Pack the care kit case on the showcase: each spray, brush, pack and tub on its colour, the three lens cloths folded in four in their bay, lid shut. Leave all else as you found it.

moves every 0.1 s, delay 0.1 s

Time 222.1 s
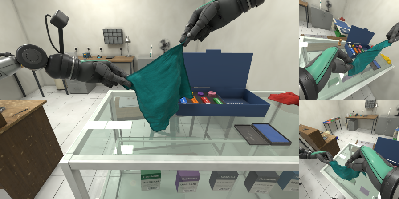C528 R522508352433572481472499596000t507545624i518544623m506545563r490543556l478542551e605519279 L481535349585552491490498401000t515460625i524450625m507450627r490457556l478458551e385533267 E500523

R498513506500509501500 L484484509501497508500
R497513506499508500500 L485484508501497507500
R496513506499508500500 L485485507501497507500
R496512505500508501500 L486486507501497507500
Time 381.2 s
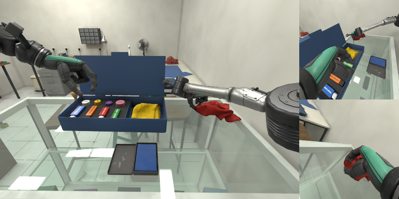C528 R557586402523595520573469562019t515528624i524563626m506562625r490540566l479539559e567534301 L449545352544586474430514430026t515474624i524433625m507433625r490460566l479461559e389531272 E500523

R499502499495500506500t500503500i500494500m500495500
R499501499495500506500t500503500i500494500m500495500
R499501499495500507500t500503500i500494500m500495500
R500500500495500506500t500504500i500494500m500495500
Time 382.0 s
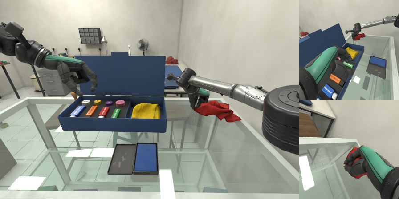C528 R556587401509599508576488564000t515536624i524549625m507550626r490540566l479539559e566535301 L449545352544586474430514430026t515474624i524433625m507433625r490460566l479461559e389531272 E500523

R500500500t500505500
Rt500506500m500496499
Rt500507500
Rt500509499
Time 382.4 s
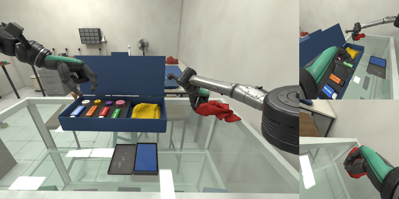C528 R556587401509599508576488564000t515537626i525549625m507548626r490540566l479539559e566535301 L449545352544586474430514430026t515474624i524433625m507433625r490460566l479461559e389531272 E500523

Rt500510499
Rt500507498i499500500m499497499
Rt501510496i498498499m499495497r500501499l500500499
Rt501517494i497493498m498492496r500500497l501500497
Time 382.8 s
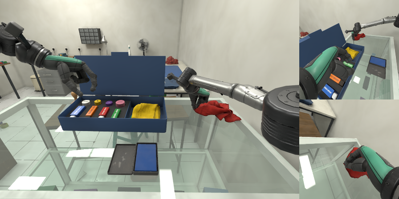C528 R556587401509599508576488564000t516542625i524549625m507548626r490540566l478539559e566535301 L449545352544586474430514430026t515474624i524433625m507433625r490460566l479461559e389531272 E500523

Rt501518493i498492497m499492495
Rt501518494r500500497l501501497
Rr500500497l501501498
Rr500500497l500500498
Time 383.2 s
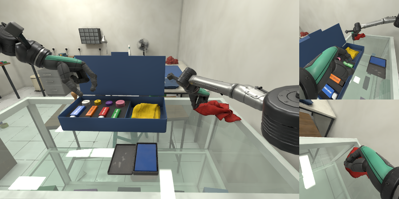C528 R556587401509599508576488564000t517543625i525549625m508547625r490540561l479540555e566535301 L449545352544586474430514430026t515474624i524433625m507433625r490460566l479461559e389531272 E500523

Rr500500497l500500498
hold
R500498500t499511496i498496499m498497498
R500497500t499495499i499508501m500510500r500500502l500500502
R500495500t499485500i500519501m500522501r499501505l500499506
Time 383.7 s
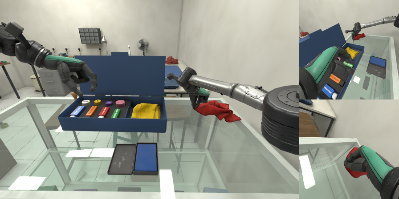C528 R556587401509599508576488564000t517543625i525551626m507549625r491540560l479540554e566535301 L449545352544586474430514430026t515474624i524433625m507433625r490460566l479461559e389531272 E500523

R500494500t499481500i499521500l500499505
R501493500499500500500t499481500m499517500r500500504l500500504
R501492500499500501500i499508499r500500502
R502493501499501502500r500500502
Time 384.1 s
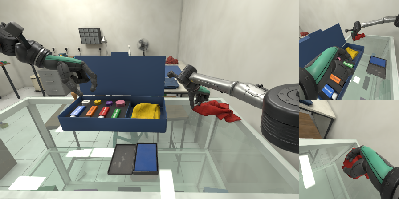C528 R556584401509599507576489564034t515523625i524572626m507572625r490540565l478539559e565534301 L449545352544586474430514430026t515474624i524433625m507433625r490460566l479461559e389531272 E500523

R505496502498501503500r500500501
R505498502498501503500
R505498503498501503500
R504498503498501503500
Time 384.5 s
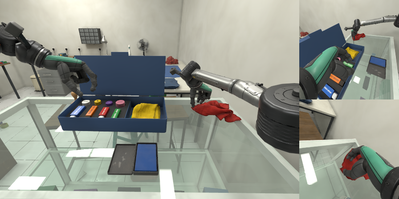C528 R558583402504600504577495563037t515521625i524573625m506573625r490540566l478539560e562535301 L449545352544586474430514430026t515474624i524433625m507433625r490460566l479461559e389531272 E500523

R504498502498501503500
R503498501499501502500
R503498501499501502500
R502499501
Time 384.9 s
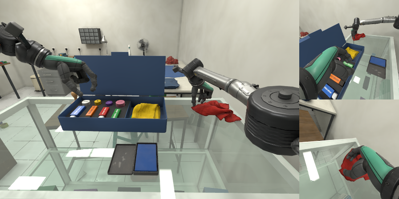C528 R560582403500600502578499562037t515521625i524573625m506573625r490540566l478539560e557536301 L449545352544586474430514430026t515474624i524433625m507433625r490460566l479461559e389531272 E500523

hold
R501499500500500501500
R501499500
R501499500500500500500
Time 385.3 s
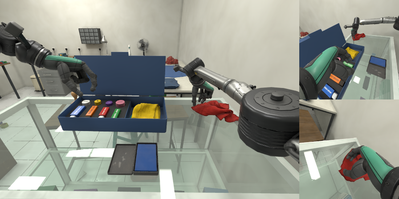C528 R560582403499600502578499562037t515521625i524573625m506573625r490540566l478539560e555536301 L449545352544586474430514430026t515474624i524433625m507433625r490460566l479461559e389531272 E500523

hold
hold
R500502500
R500504500
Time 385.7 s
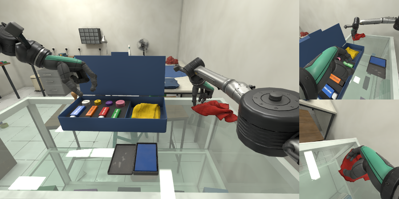C528 R560583403500600502578499562037t515521625i524573625m506573625r490540566l478539560e554537301 L449545352544586474430514430026t515474624i524433625m507433625r490460566l479461559e389531272 E500523

R500507499
R499509499
R500510499
R500510500
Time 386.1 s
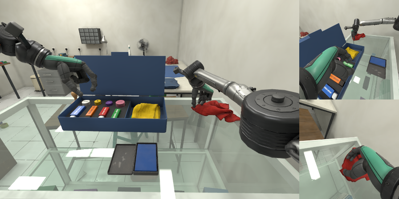C528 R560586403500600501578499562037t515521625i524573625m506573625r490540566l478539560e556538302 L449545352544586474430514430026t515474624i524433625m507433625r490460566l479461559e389531272 E500523

R500507500
R499505500
hold
Rt500499500
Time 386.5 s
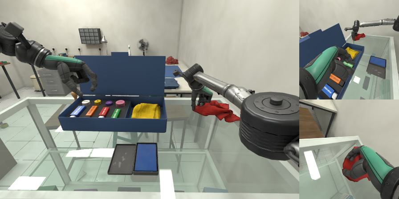C528 R560588403500600502578499562036t515521624i524573625m506573625r490540566l478539560e556539302 L449545352544586474430514430026t515474624i524433625m507433625r490460566l479461559e389531272 E500523

R500503500
Rt500498500
hold
Rt500501500i500497500m500497500
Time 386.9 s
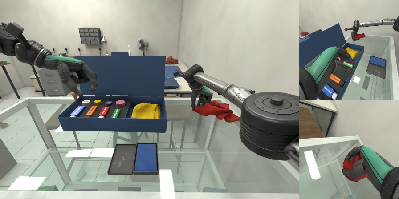C528 R560588403499600502578499562036t515522624i524573625m506572625r490540566l478539560e557539302 L449545352544586474430514430026t515474624i524433625m507433625r490460566l479461559e389531272 E500523

Rt500504500i500495500m500495500
Ri500495500m500495500
Ri500495500m500495500
Rt500503500i500495500m500495500
Rt500503500i500495500m500495500
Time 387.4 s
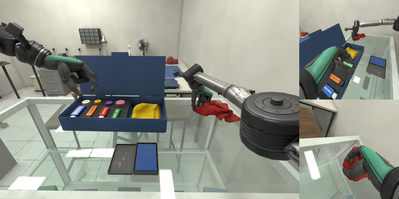C528 R559588403499600502578499562027t515524624i524567625m506567625r490540566l478539560e557539302 L449545352544586474430514430026t515474624i524433625m507433625r490460566l479461559e389531272 E500523

Rt500504500i500495500m500495500
Rt500504500i500495500m500495500
Rt500504500i500494500m500495500
Rt500504500i500494500m500495500
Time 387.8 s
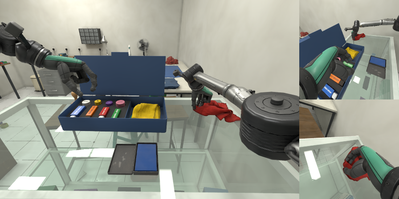C528 R559588403499600502578499562016t515528624i524560626m506559625r490540566l478539560e557539302 L449545352544586474430514430026t515474624i524433625m507433625r490460566l479461559e389531272 E500523

Rt500504500i500494500m500495500
Rt501504500i500494500m500495500
Rt501504500i500494500m500495500
Rt501505500i500493499m500495500
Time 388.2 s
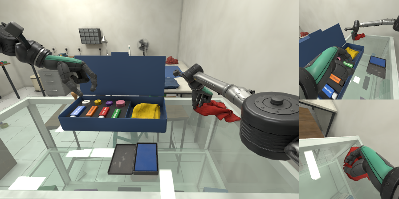C528 R560588403500600502578499562008t515531625i524554626m506554626r490540566l478539560e557539302 L449545352544586474430514430026t515474624i524433625m507433625r490460566l479461559e389531272 E500523

Rt500506500i499492498m500494500
Rt500502500i499495499m500494500
Rt501507498i498495498m500497498
Rt501512497i498494498m499496497r500500497l501500498
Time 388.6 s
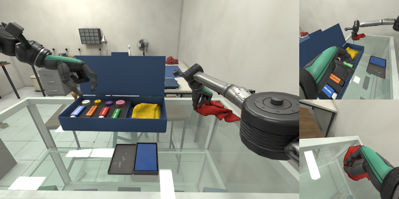C528 R560588403500600502578499562000t515533625i524547625m506548626r490540566l478539560e557539302 L449545352544586474430514430026t515474624i524433625m507433625r490460566l479461559e389531272 E500523

Rt501515496i498494498m499496497
Rr500500497l501500497
Rr500500497
Rr500500497l501500498
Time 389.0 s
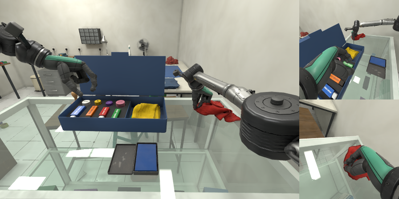C528 R560588403500600502578499562000t515534625i524547625m506547625r490540562l479539557e557539302 L449545352544586474430514430026t515474624i524433625m507433625r490460566l479461559e389531272 E500523

Rr500500497l500500498
Rr500500497l500500498
Rl500500498
Rr500501497l500501498
Rl500501498
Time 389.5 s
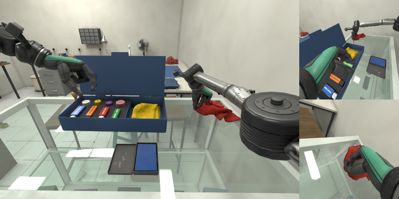C528 R559588403500600502578499562000t515534625i524547625m506548625r490540558l479540553e557539302 L449545352544586474430514430026t515474624i524433625m507433625r490460566l479461559e389531272 E500523

Rl500501498
Rr500501499
Rl500501499
Rr499501499
Rr499501499
Rr499502499
hold
Rr500501500
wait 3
R501501500
R501500499500500500500
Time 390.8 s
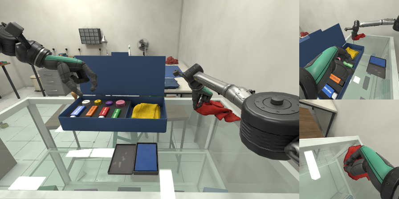C528 R559588403500600502578499562000t514534625i524547625m506548625r490543556l478542551e557538302 L449545352544586474430514430026t515474624i524433625m507433625r490460566l479461559e389531272 E500523

R502497499
R502493498501499501500
R502490498
R503488497501499501500
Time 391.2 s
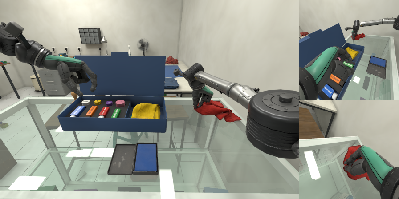C528 R560586402499600503578499563000t514534625i524547625m506548625r490543556l478542551e563536301 L449545352544586474430514430026t515474624i524433625m507433625r490460566l479461559e389531272 E500523

R501486496502498502500
R502485496502498502500
R503485496501498502500
R503486497501498502500
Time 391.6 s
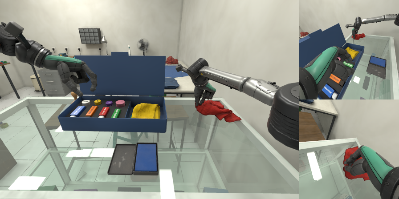C528 R561579401496600505576500565000t514534625i524547625m506548625r490543556l478542551e571532300 L449545352544586474430514430026t515474624i524433625m507433625r490460566l479461559e389531272 E500523

R502487497501498502500
R502487497501499502500
R502489497501499501500
R501491498501499501500
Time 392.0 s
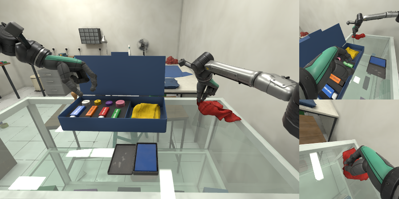C528 R562574399494600507575500566000t514534625i524547625m506548625r490543556l478542551e575529298 L449545352544586474430514430026t515474624i524433625m507433625r490460566l479461559e389531272 E500523

R501494498501499501500
R501496499
hold
R500499500
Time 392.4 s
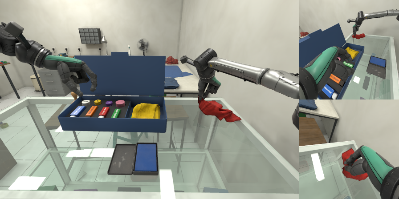C528 R562572399493599507574500567000t514534625i524547625m506548625r490543556l478542551e577528298 L449545352544586474430514430026t515474624i524433625m507433625r490460566l479461559e389531272 E500523

hold
hold
R501496498500499500500
R501493496501498501500
R502490494501498502500
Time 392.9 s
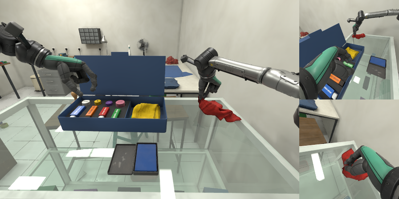C528 R562571398493599508573500568000t514534625i524547625m506547625r490543556l478542551e579527297 L449545352544586474430514430026t515474624i524433625m507433625r490460566l479461559e389531272 E500523

R503487492502497502500
R504483490502496502500
R504480489502496503500
R505476487502495503500
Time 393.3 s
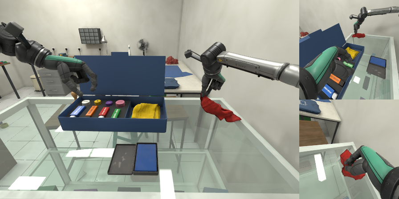C528 R564564395489599510570500572000t514534625i524547625m506547625r490543556l478542551e587524293 L449545352544586474430514430026t515474624i524433625m507433625r490460566l479461559e389531272 E500523

R506473485503494504500
R507469482503493504500
R507467481504492505500
R505466480504491505500
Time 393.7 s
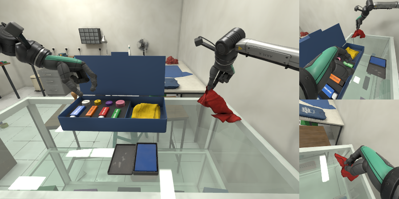C528 R566552388482597514562500578000t514534625i524547625m506547625r490543556l478542551e598521286 L449545352544586474430514430026t515474624i524433625m507433625r490460566l479461559e389531272 E500523

R504465480503491505500
R503465481503492505500
R502465481503492505500
R500466480502492506500
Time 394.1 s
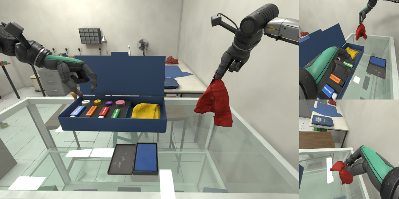C528 R567535379472595516551500586000t514534625i524547625m506547624r490543556l478542551e606519278 L449545352544586474430514430026t515474624i524433625m507433625r490460566l479461559e389531272 E500523

R499466480502492506500
R498465480503492505500
R497465480502491505500
R496466480502492506500
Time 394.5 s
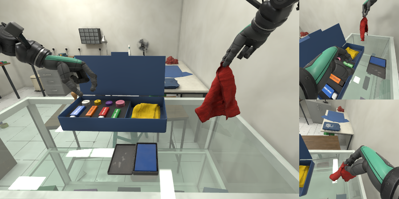C528 R566522371464592516541501591000t514534625i524547625m506547624r490543556l478542551e610517273 L449545352544586474430514430026t515474624i524433625m507433625r490460566l479461559e389531272 E500523

R495466481502492506500
R494466480502492505500
R494466480502492505500
R490468481502491506500
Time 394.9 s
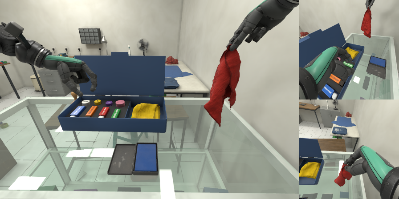C528 R564508363456589514531501595000t514534625i524547625m506547624r490543556l478542551e611515270 L449545352544586474430514430026t515474624i524433625m507433625r490460566l479461559e389531272 E500523

R485470481502491506500
R478474483501491505500
R472479485501492505500e495491500
R467484488501493504500
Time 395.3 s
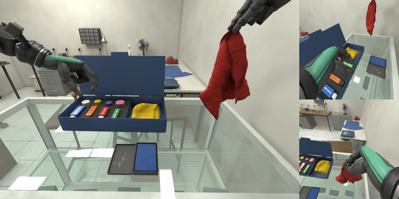C528 R555497355447585509518500598000t514534625i524547625m506547624r490543556l478542551e610512270 L449545352544586474430514430026t515474624i524433625m507433625r490460566l479461559e389531272 E500523

R464489489501493504500
R462494491501493504500
R462497493500494503500
R465498495500495503500
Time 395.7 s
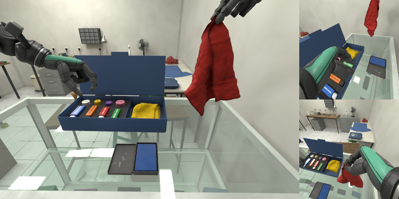C528 R539494351443582505509500600000t514534625i524547625m506547624r490543556l478542551e606510273 L449545352544586474430514430026t515474624i524433625m507433625r490460566l479461559e389531272 E500523

R467498495500495503500
R472498495500496502500
R476498495500496502500
R480498496501497502500
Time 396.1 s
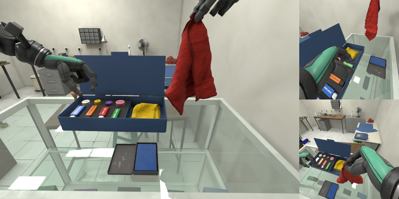C528 R527493348440580501502500600000t514534625i524547625m506547624r490543556l478542551e603509276 L449545352544586474430514430026t515474624i524433625m507433625r490460566l479461559e389531272 E500523

R484499497501498502500
R488499498500498501500
R491499499
hold
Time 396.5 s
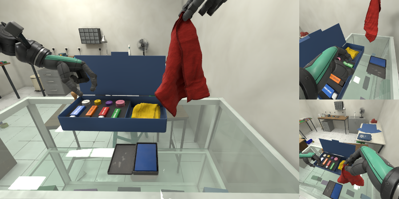C528 R521493347439579499499500600000t514534625i524547625m506547624r490543556l478542551e601508277 L449545352544586474430514430026t515474624i524433625m507433625r490460566l479461559e389531272 E500523

hold
hold
R501500499
hold
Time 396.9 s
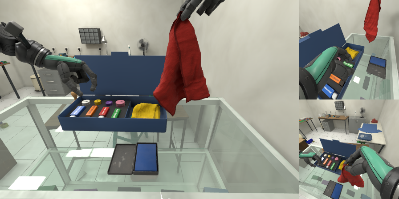C528 R521492347439579500499500600000t514534625i524547625m506547624r490543556l478542551e601508278 L449545352544586474430514430026t515474624i524433625m507433625r490460566l479461559e389531272 E500523

hold
hold
hold
hold
